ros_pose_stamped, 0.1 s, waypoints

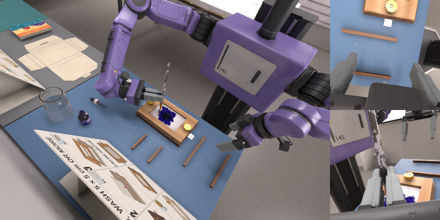R 397 -159 904, -58 82 0, 82 58 1, 11. L 359 121 914, 4 -41 -91, -100 -9 0, 94. Base. Camera 760 119 1395, -52 -35 -78, -68 72 13
right_pose: {position: {x: 0.3973, y: -0.1593, z: 0.9037}, orientation: {x: -0.322, y: -0.628, z: -0.328, w: 0.628}}
right_gripper: {position: 0.0106}
left_pose: {position: {x: 0.3591, y: 0.1205, z: 0.9136}, orientation: {x: 0.723, y: -0.659, z: 0.153, w: 0.141}}
left_gripper: {position: 0.0935}
base: {forward: 0.0000, left: 0.0000, turn_left: 0.000}

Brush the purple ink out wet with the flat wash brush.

right_pose: {position: {x: 0.4087, y: -0.1569, z: 0.9027}, orientation: {x: -0.321, y: -0.630, z: -0.325, w: 0.628}}
right_gripper: {position: 0.0000}
left_pose: {position: {x: 0.3593, y: 0.1202, z: 0.9135}, orientation: {x: 0.723, y: -0.659, z: 0.153, w: 0.141}}
base: {forward: 0.0002, left: 0.0000, turn_left: -0.001}
